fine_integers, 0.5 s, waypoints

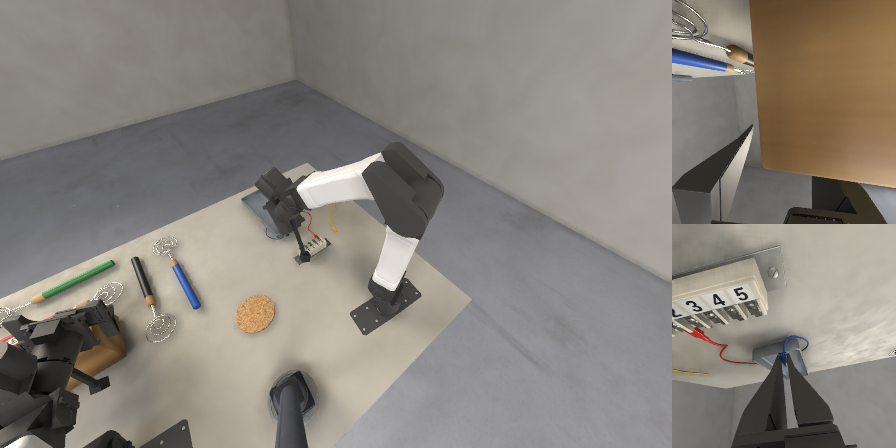R 387 -167 53, 58 8 -81, -10 99 3, 9. L 353 300 118, 97 -12 -20, 16 96 23, 75. Camera -94 -42 642, 55 -35 -76, -53 -84 0
38675,-16736,5294,-1138,25188,744,885,35349,30001,11763,3134,17409,811,7500

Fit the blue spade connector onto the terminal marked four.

36887,-19285,3858,-1491,26955,314,0,35349,29994,11765,3136,17409,809,7500
